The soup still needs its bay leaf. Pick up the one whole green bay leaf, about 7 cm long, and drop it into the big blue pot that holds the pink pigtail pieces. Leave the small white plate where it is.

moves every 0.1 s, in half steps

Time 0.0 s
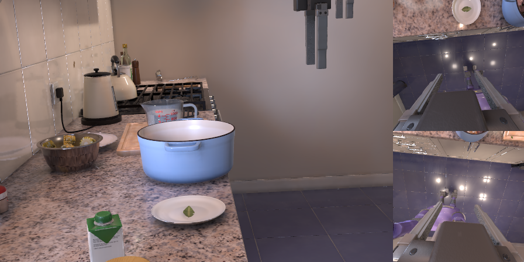C513 R596508597500600500499500600080e671503605 L557529507500600500499500600080e641516514

hold
L490510503
L475524507
L456540513500500504500
L438554516501500508500
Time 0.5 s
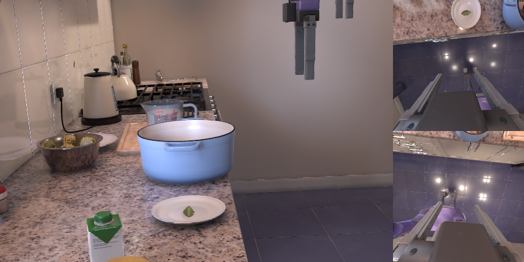C513 R596508597500600500499500600080e671503605 L550536509498600500499500600080e640516514

L429562519501500512500
L425564519500500514500
L423564521500498516500
L423566521500498516500
L423566519500500516500
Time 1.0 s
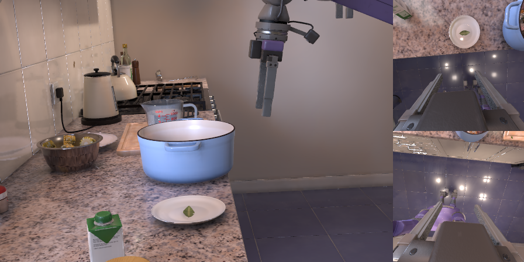C513 R596508597500600500499500600080e671503605 L529554514485599500498500600080e637518516

L425564519500500516500
L425566519500500516500
L425568519500500516500
L427568519500498514500
L431570520499498512500
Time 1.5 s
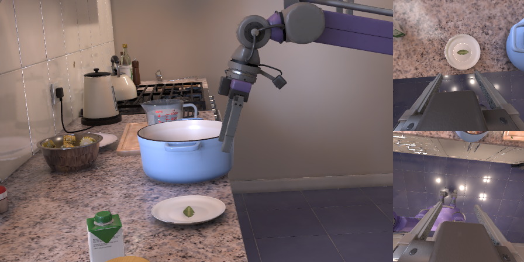C513 R596508597500600500499500600080e671503605 L508573519471596499497500600080e629524518

L433572518499500508500
L435574518
L442576515
L450574514
L462564511
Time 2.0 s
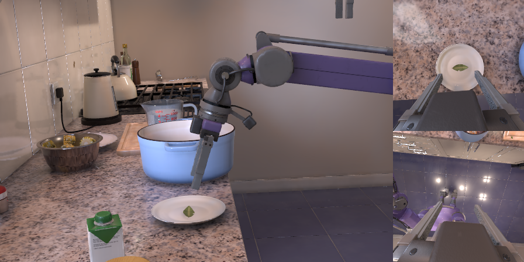C513 R596508597500600500499500600080e671503605 L492593524469595499497500600080e615542520

L477550507
L488532502
L494520501
L498510502
hold
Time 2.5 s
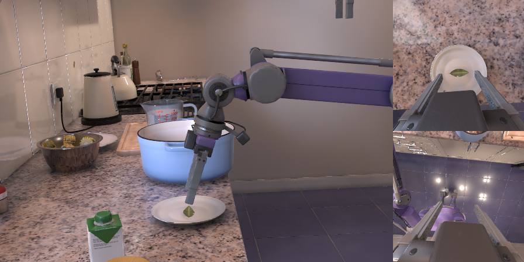C513 R596508597500600500499500600080e671503605 L489600525469595499498500600080e612547520

hold
L500504498500500500493
L496520500
L490538499502502500500
L490540501
L494534499
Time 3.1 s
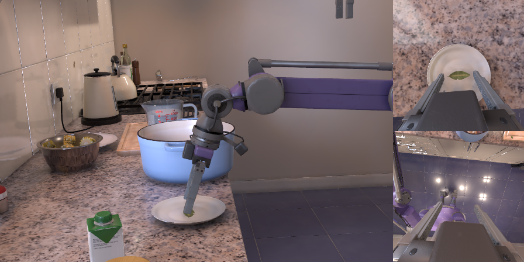C513 R596508597500600500499500600080e671503605 L488607524469595500498499600073e611549520

L496526500
L498518500
L500510500
hold
hold
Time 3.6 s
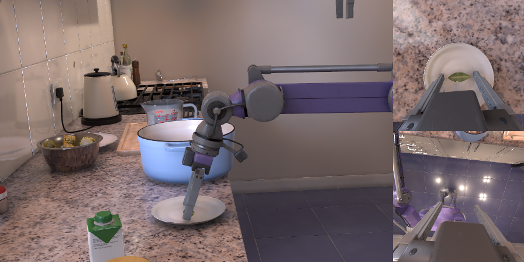C513 R596508597500600500499500600080e671503605 L487610524468595500499500600073e611549520

L498510500
hold
hold
L498506500500500498497
L498502500
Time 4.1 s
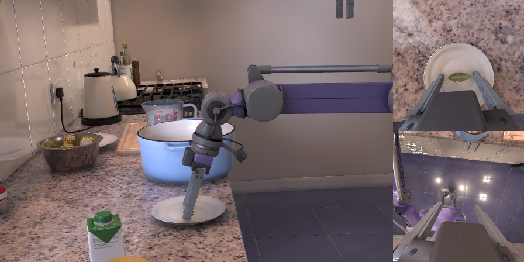C513 R596508597500600500499500600080e671503605 L487610524468595500499500600073e611550520

hold
L500502500502500500497
hold
L500502500500500500497
hold
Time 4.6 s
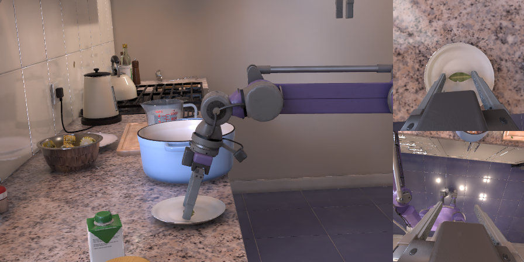C513 R596508597500600500499500600080e671503605 L487610524468595500499500600064e611550520

L500502502502500500497
hold
L500500502
L502488502
L506472501
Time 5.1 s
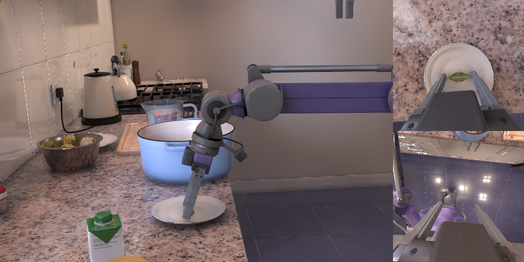C513 R596508597500600500499500600080e671503605 L487609524468595500499499600062e611549520

L512452499
L516442498
L512460499
hold
L500500500
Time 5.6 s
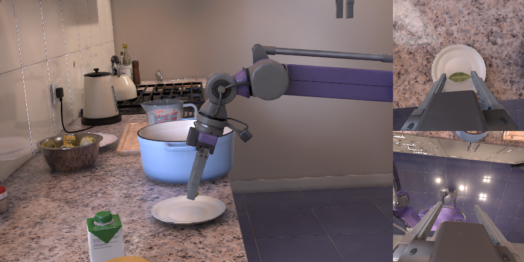C513 R596508597500600500499500600080e671503605 L490598524468595500499499600062e613545520

hold
L502496502
L512480518502500502500
L524462535503502504500
L530446554507504509500
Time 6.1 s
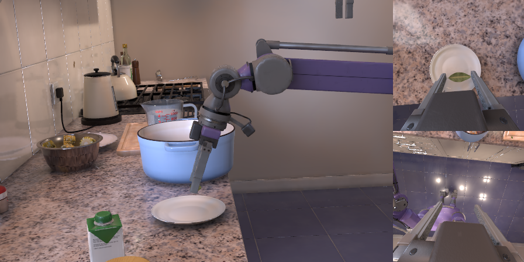C513 R596508597500600500499500600080e671503605 L493594528467594502499498600062e617539521

L530438566510504513500
L527436574514504514500
L523436577514504514500
L518440581514504514500
L518444585512504516500
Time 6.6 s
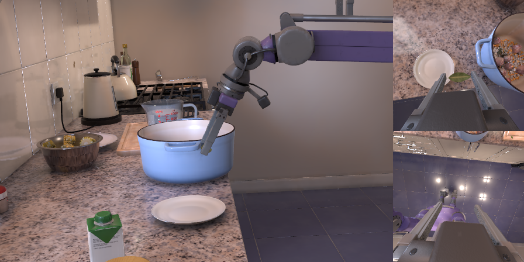C513 R596508597500600500499500600080e671503605 L500577549455588514504486599062e630524525

L515448589514504516500
L513454592514504514500
L507466594511504511500
L502478597505504507500
L498494598504502502500
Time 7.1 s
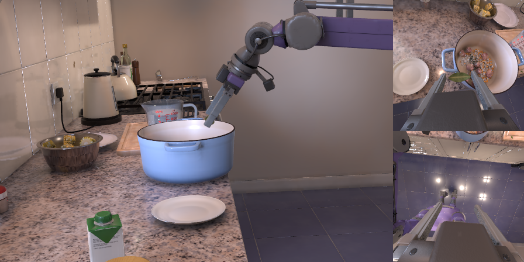C513 R596508597500600500499500600080e671503605 L502566574446581524510477597062e635521530

L494510598
L489530591
L484546583
L479558570
L479564558
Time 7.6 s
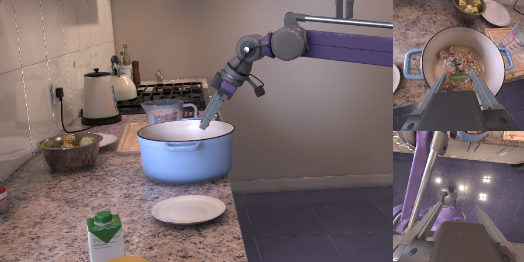C513 R596508597500600500499500600080e671503605 L499575598446580525510476597062e627532541

L483558540
L489542525
L495522511
L498508504
hold
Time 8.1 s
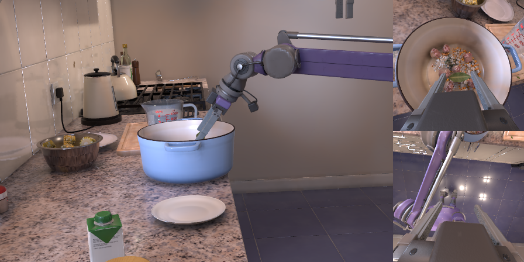C513 R596508597500600500499500600080e671503605 L496585605446580525510476597062e623538545

hold
L500498498500500500518
hold
L500500500
hold
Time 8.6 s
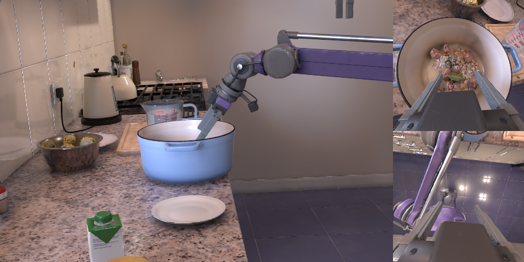C513 R596508597500600500499500600080e671503605 L496585605446580525510476597080e623538545

L502498500
L513482494
L526464487
L538448483
L549438478
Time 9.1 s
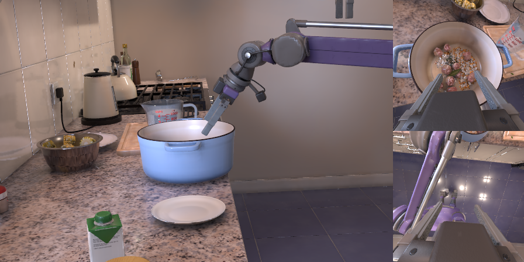C513 R596508597500600500499500600080e671503605 L502576602446580525510476597080e628531542

L556434475
L558434475
L556436475
L554442474
L545454479
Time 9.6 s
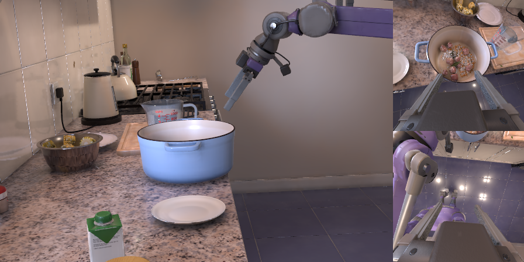C513 R596508597500600500499500600080e671503605 L518558595446580525510476597080e643516535

L532468486
L515484492
hold
hold
hold
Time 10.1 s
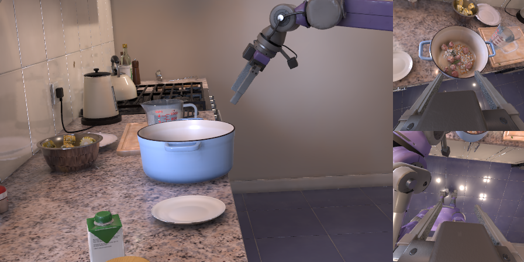C513 R596508597500600500499500600080e671503605 L521555593446580525510476597080e647513532

hold
hold
hold
hold
hold
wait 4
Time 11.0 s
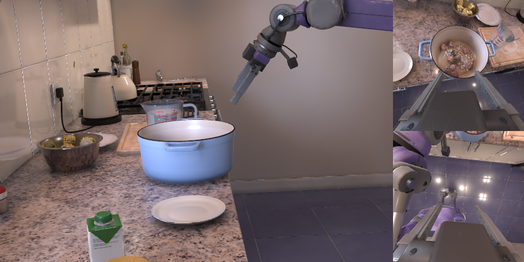C513 R596508597500600500499500600080e671503605 L521555593446580525510476597080e647513533

hold
hold
hold
hold
hold
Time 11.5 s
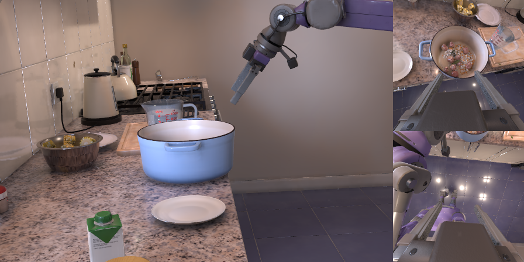C513 R596508597500600500499500600080e671503605 L521555593446580525510476597080e647513533

done
